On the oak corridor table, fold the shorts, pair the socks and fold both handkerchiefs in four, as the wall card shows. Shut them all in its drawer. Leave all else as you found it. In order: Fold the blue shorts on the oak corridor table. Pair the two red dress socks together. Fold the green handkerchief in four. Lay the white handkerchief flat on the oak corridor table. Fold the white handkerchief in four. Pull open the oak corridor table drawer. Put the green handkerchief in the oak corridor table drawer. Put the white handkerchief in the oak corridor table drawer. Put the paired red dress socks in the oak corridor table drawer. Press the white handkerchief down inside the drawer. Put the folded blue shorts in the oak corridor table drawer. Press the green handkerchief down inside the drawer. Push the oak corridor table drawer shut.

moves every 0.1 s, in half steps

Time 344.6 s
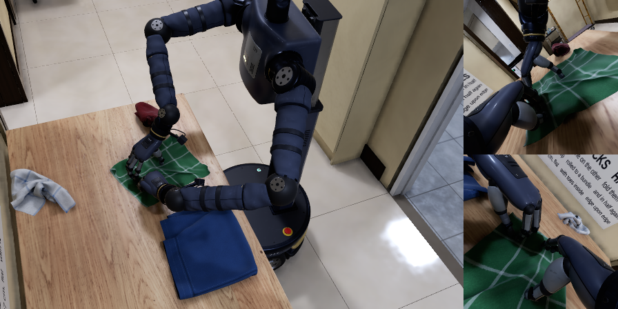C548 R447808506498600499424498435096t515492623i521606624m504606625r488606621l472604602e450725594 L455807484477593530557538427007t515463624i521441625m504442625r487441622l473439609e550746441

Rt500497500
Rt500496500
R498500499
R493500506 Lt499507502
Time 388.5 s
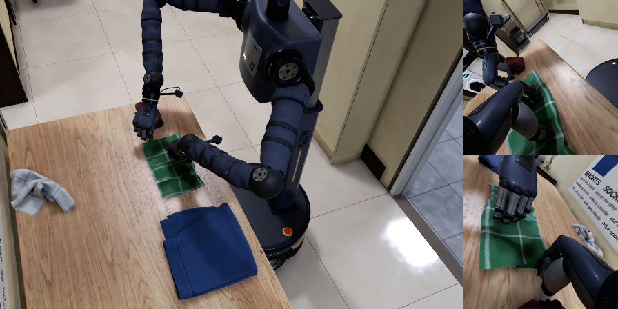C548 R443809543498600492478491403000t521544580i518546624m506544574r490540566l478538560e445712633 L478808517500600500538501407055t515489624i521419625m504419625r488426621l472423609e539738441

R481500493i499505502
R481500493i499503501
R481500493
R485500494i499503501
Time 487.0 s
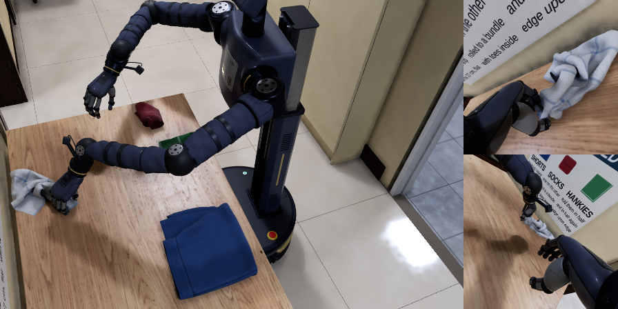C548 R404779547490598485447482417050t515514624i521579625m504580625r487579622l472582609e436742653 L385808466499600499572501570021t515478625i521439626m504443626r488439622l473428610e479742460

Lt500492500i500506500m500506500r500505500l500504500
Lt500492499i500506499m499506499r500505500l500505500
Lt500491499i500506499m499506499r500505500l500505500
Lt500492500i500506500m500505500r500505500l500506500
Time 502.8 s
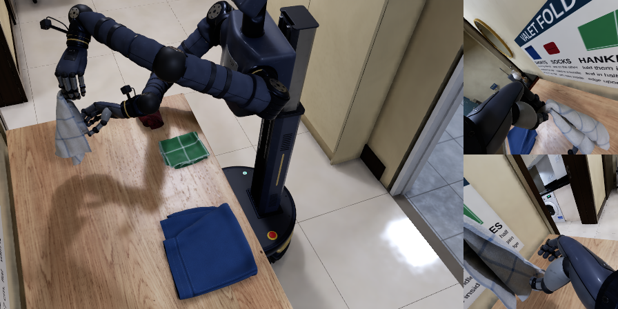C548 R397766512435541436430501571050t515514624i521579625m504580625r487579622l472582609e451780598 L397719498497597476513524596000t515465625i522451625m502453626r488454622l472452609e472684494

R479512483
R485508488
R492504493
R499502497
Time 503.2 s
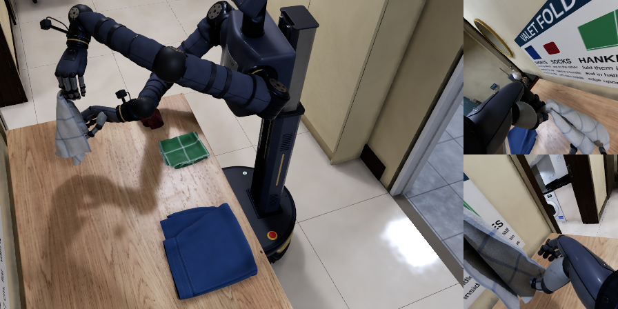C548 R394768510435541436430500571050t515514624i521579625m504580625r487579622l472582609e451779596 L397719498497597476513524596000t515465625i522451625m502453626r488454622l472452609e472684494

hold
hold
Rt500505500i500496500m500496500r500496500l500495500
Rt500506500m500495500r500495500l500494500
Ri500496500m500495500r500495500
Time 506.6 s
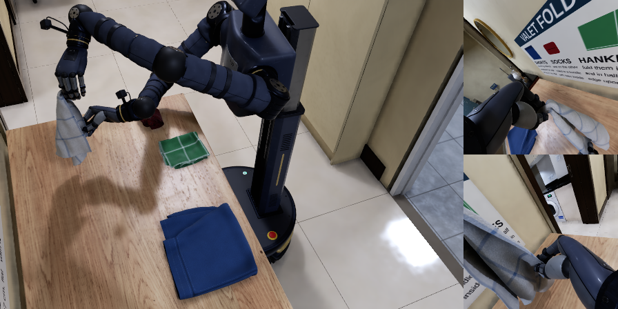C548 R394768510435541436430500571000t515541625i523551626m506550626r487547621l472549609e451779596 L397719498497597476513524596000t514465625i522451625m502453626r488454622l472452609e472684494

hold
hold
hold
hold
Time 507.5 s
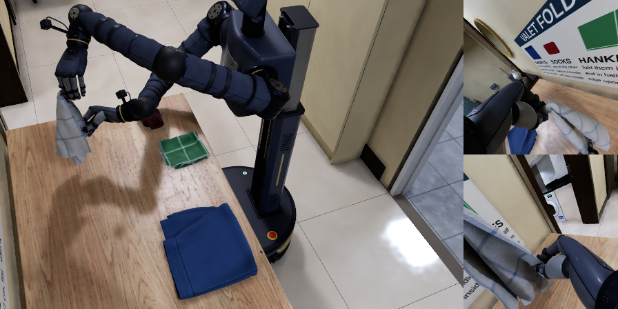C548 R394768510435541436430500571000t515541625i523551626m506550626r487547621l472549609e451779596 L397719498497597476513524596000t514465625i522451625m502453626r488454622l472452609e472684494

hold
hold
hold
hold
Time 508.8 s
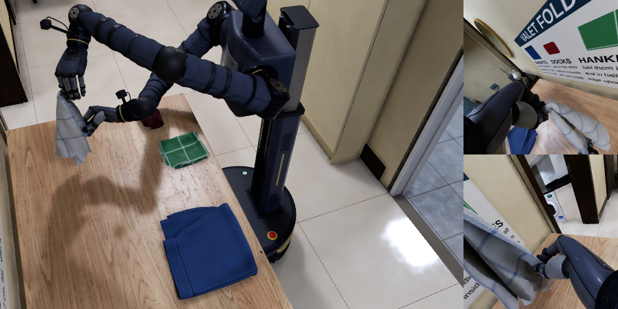C548 R394768510435541436430500571000t515541625i523551626m506550626r487547621l472549609e451779596 L397719498497597476513524596000t514465625i522451625m502453626r488454622l472452609e472684494

hold
hold
hold
hold
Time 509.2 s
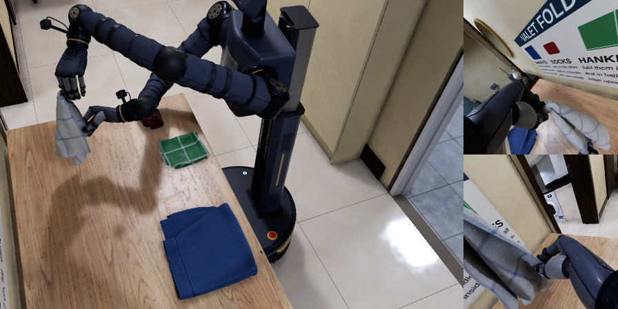C548 R394768510435541436430500571000t515541625i523551626m506550626r487547621l472549609e451779596 L397719498497597476513524596000t514465625i522451625m502453626r488454622l472452609e472684494

hold
hold
hold
hold
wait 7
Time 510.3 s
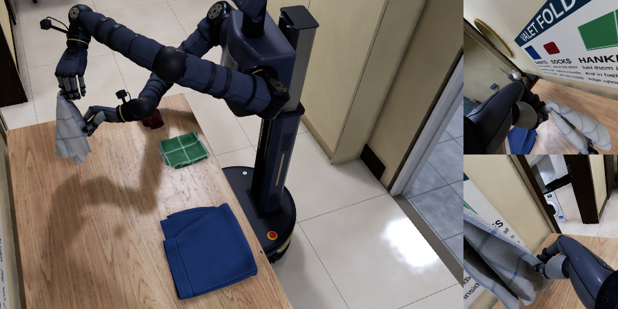C548 R394768510435541436430500571000t515541625i523551626m506550626r487547621l472549609e451779596 L397719498497597476513524596000t514465625i522451625m502453626r488454622l472452609e472684494

hold
hold
hold
hold
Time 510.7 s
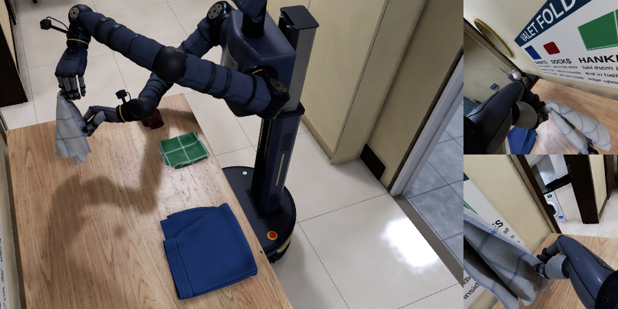C548 R394768510435541436430500571000t515541625i523551626m506550626r487547621l472549609e451779596 L397719498497597476513524596000t514465625i522451625m502453626r488454622l472452609e472684494

hold
hold
hold
hold
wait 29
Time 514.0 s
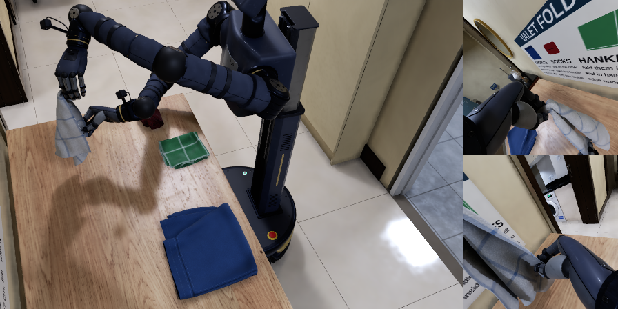C548 R394768510435541436430500571000t515541625i523551626m506550626r487547621l472549609e451779596 L397719498497597476513524596000t514465625i522451625m502453626r488454622l472452609e472684494

hold
hold
hold
hold
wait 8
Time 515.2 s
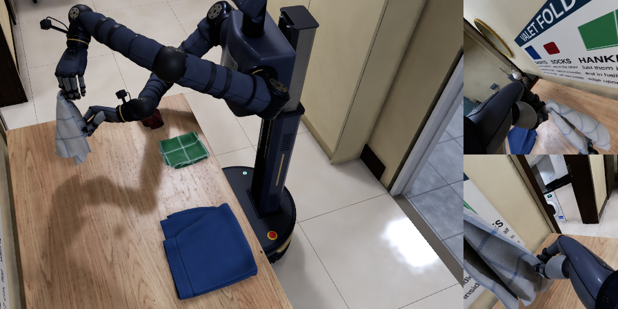C548 R394768510435541436430500571000t515541625i523551626m506550626r487547621l472549609e451779596 L397719498497597476513524596000t514465625i522451625m502453626r488454622l472452609e472684494

hold
hold
hold
hold
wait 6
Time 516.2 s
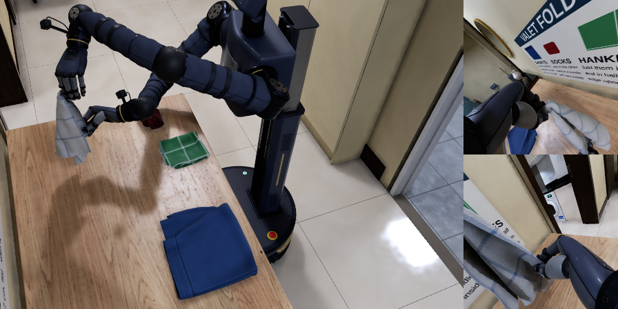C548 R394768510435541436430500571000t515541625i523551626m506550626r487547621l472549609e451779596 L397719498497597476513524596000t514465625i522451625m502453626r488454622l472452609e472684494

R501496509504494500500 L502502494502504501500
R502492516509488499500 L504506489502506501500
R502488522513482501500 L505508481504508501500
R501486526517478500500 L504510478504512501500
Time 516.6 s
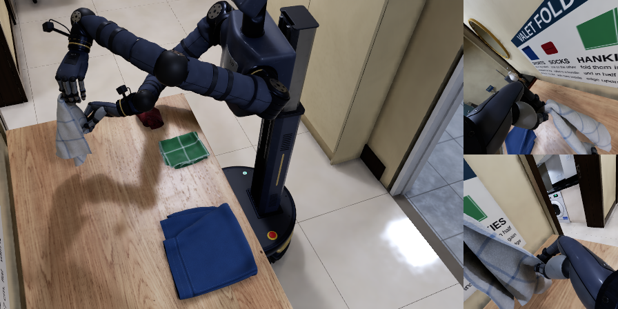C548 R395766513442546433423495564000t515541625i523551626m507550626r487547621l472549609e449779601 L398721495495597478517522596000t515465625i522451625m502453626r488454622l472452609e473684489

R500484528518476498500e473482552 L506510474506512502500
R499482525518476498500 L506510474505512504500
R498480521518476498500 L506510474505512504500
R498478516518474498500 L507510477504512501500
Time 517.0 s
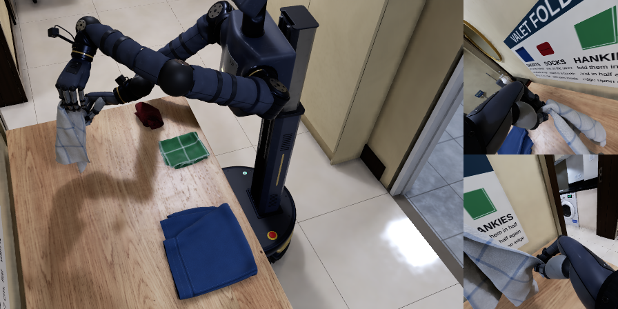C548 R395763518455556430413489548000t515542625i523551626m507550626r487547621l472549609e444775611 L399723490491598482526520595000t515465625i522451625m502453626r488454622l472452609e477684479

R497478514518474498500 L507512477504512501500
R493478512518476498500 L506512474506512502500
R492476510518476498500 L506512474506512502500
R491474505518476498500 L506510474506512502500
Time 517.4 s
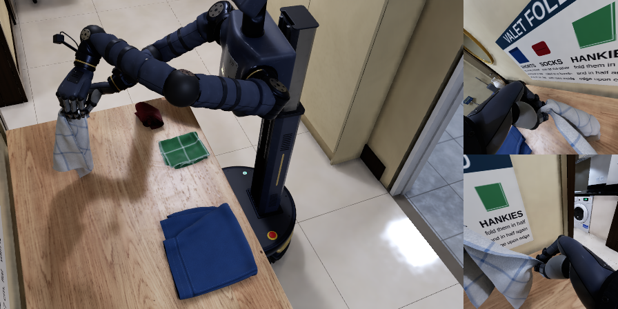C548 R394758520468566431406485529000t515542625i523551626m507551626r487547621l472549609e440769617 L400726485488598486534517593000t515465625i522451625m502453626r488454622l472452609e481685471

R490470505518476498500e473458520 L508510475504512501500e524502466
R488468504520476499500 L508510475504512501500e524502466
R489468502520476499500 L505510476506512502500e524506466
R489468500517476500500 L505512476506512502500
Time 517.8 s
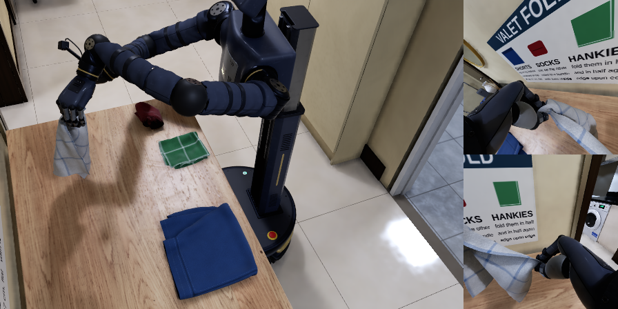C548 R393752521481575437402483510000t514542625i523551626m507551626r487547621l472549609e434760620 L401728480486599491542514590000t515465625i522451625m502453626r488454622l472452609e486686463

R488468497518476498500 L506512474506512502500
R488466497518476498500 L506512474506512502500
R488468493518476498500 L506512474504512501500
R487470490518476498500 L507510477504512501500
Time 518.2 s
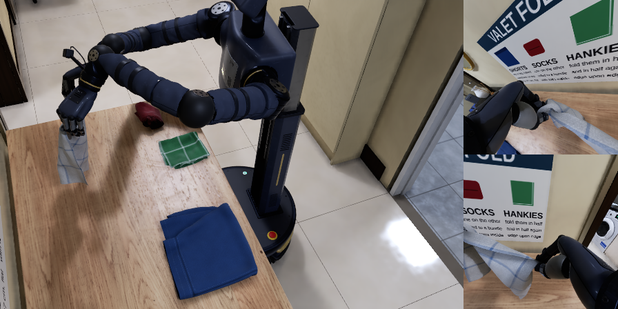C548 R390746520492583445402484490000t514543625i523551626m507551626r487547621l472549609e430751620 L402731475484599496550512586000t515465625i522451625m502453626r488454622l472452609e491689456

R486470486518476498500 L507510477505512504500
R486470482517476500500 L508510475505512504500
R485470479517476500500 L506510474506512502500
R485470477518476498500 L506510474504512501500
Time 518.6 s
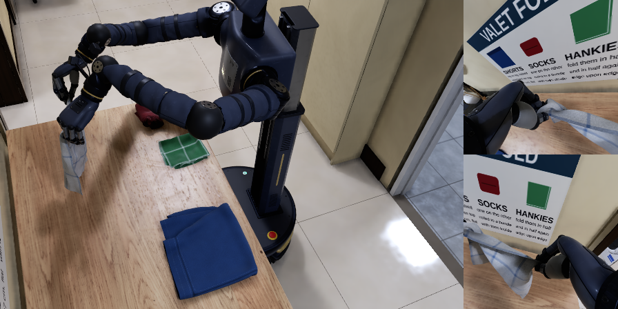C548 R387740517502590456405488471000t514543625i523551626m507551626r487547621l472549609e428742615 L403733470482598501557510582000t515465625i522451625m502453626r488454622l472452609e496692449

R485472479515478500500 L504512478504510501500
R486476480513482499500 L505510481504508501500
R489482483511486500500 L503506486504508501500
R494488489506490500500 L502504490e512500492
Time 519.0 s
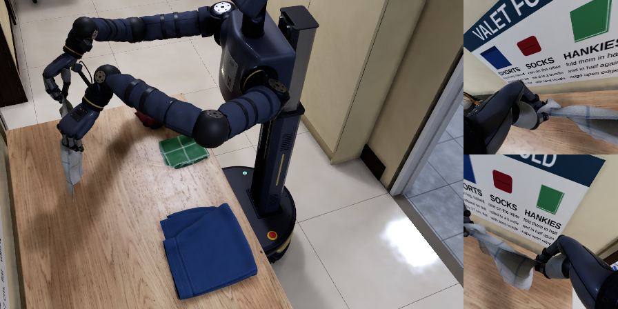C548 R385736513508593465410492458000t514543625i523551626m507551626r487547621l472549609e427733607 L404735466481598504562508578000t515465625i522451625m502453626r488454622l472452609e500695445

R496494494t505533483 L502502494
hold
hold
hold
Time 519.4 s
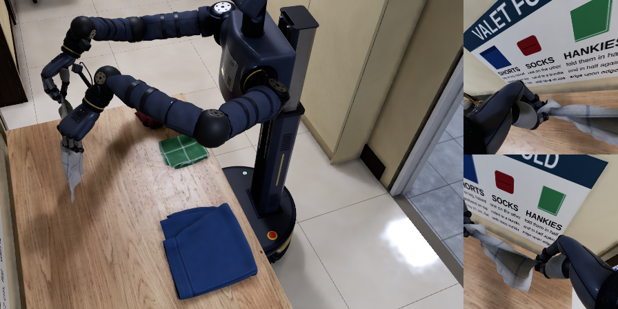C548 R385735512508593465410492457000t514543625i523551626m507551626r487547621l472549609e427732606 L404735466481598505562508578000t515465625i522451625m502453626r488454622l472452609e501694445

hold
hold
hold
hold
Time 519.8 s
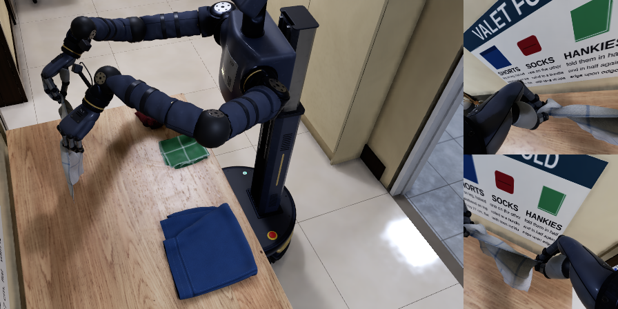C548 R385735512508593465410492457000t514543625i523551626m507551626r487547621l472549609e427732606 L404735466481598505562508578000t515465625i522451625m502453626r488454622l472452609e501694445

hold
hold
hold
hold
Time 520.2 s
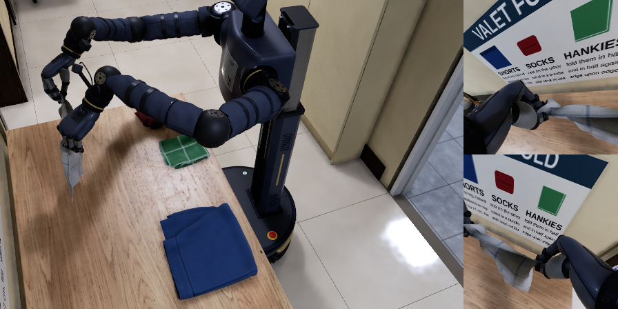C548 R385735512508593465410492457000t514543625i523551626m507551626r487547621l472549609e427732606 L404735466481598504562508578000t515465625i522451625m502453626r488454622l472452609e501694445

hold
hold
R480506492502500501500 L480506492
R459514484 L459514484
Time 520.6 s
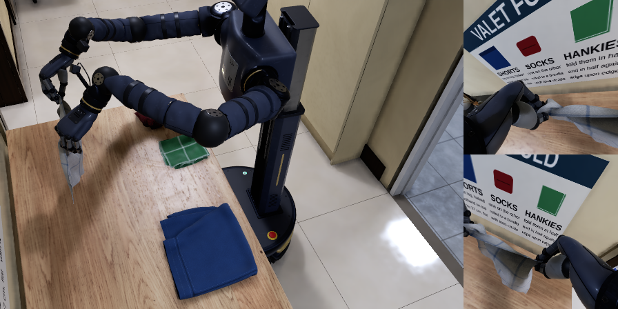C548 R382736511508594466410492457000t514543625i523551626m507551626r487547621l472549609e427732605 L401736465481598504562509578000t515465625i522451625m502453626r488454622l472452609e500694445

R450524478 L448526480
R453534482 L453536482
R476540491499500502500 L476542491
R500544500500500504500e502524518 L501544503497500501500
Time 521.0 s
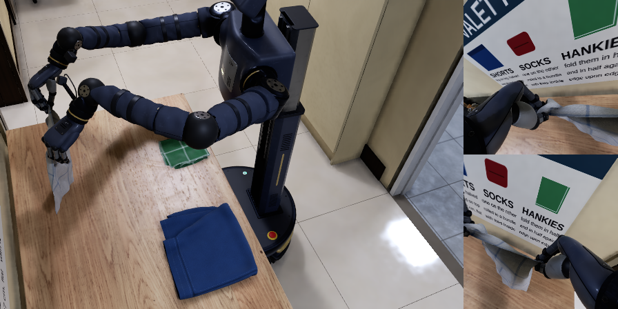C548 R374744508508594466410492457000t514543625i523551626m507551626r487547621l472549609e428733600 L394744462481598504562508578000t515465625i522451625m502453626r488454622l472452609e494699448

R522548509503500510500 L522548511496500500500
R535552514503500510500 L533552515496500500500e514510486
R541554516503500508500 L538554517e517510485
R540550518503500508500 L541550516496500500500e517510485
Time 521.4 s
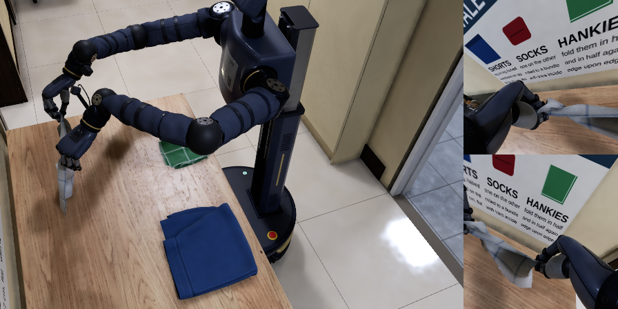C548 R381755511502595469411487457000t514543625i523551626m507551626r487547621l472549609e428741607 L401755465481598502562511578000t515465625i522451625m502453626r488454622l472452609e496701445

R543546517503500508500 L541548516
R545546517505500509500 L540548518496500499500
R545546517505500509500 L540548518
R542548519503500508500 L542548519496500499500
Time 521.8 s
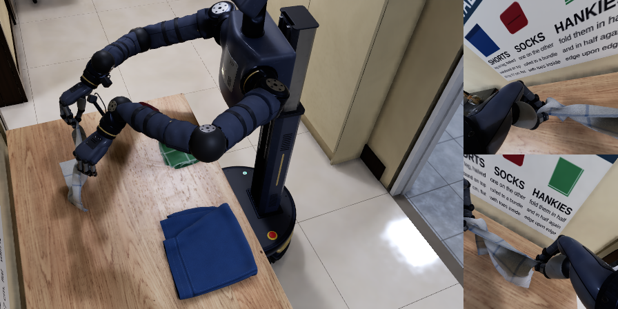C548 R391765515495596471412483456000t514543625i523551626m507551626r487547621l472549609e429748614 L409765468481598499562513577000t515465625i522451625m502453626r488454622l472452609e499705442

R543548517502500507500 L542548519
R543548517503500508500 L540546518496500499500e505514493
R543546517503498508500 L540546518e501508498
R542546519503498508500 L542546519498500499500e501510498
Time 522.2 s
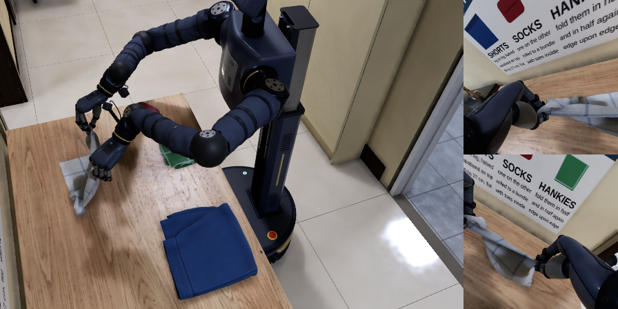C548 R399775519490596473413478456000t514543625i523551626m507551626r487547621l472549609e432756620 L418775472482598497562514577000t515465625i522451625m502453626r488454622l472452609e500708441

R543546517503500508500 L542546519496500499500e499520497
R543546517503500508500 L543546517496500499500e499520497
R545546517503498508500 L543546517496500499500e500522496
R545546517503498508500 L542544519e496524499
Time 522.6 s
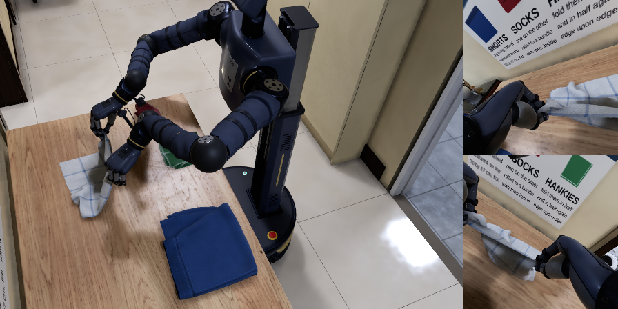C548 R409785522484596475415474454000t514543625i523551626m507551626r487547621l472549609e436762625 L427785476482598494562516577000t515465625i522451625m502453626r488454622l472452609e500712440

R544544519503500508500 L541544520496498499500e490524503
R546544520502500507500 L544544519496500500500e493522502
R547544518502498507500 L544544519496500500500e490524505
R547540518499498508500 L546542520496500499500e490526505
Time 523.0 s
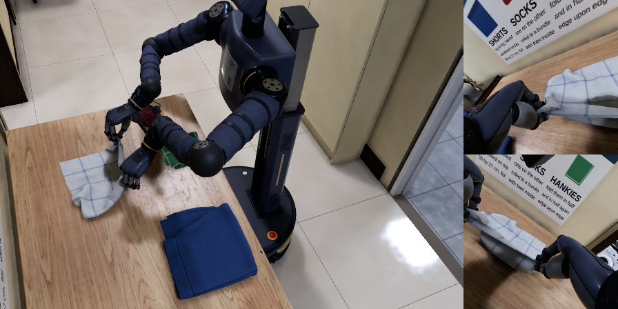C548 R418794526479595476417470454000t514543625i523551626m507551626r487547621l472549609e440768629 L437794480482598491562518577000t515465625i522451625m502453626r488454622l472452609e498717440

R548540519499498508500 L546540520496500499500e490526505
R550538522499498508500 L548538521496500500500e486528509
R551534522497500507500 L550536522494500500500e484528509
R553532523495500507500e518520514 L550532522e483528511
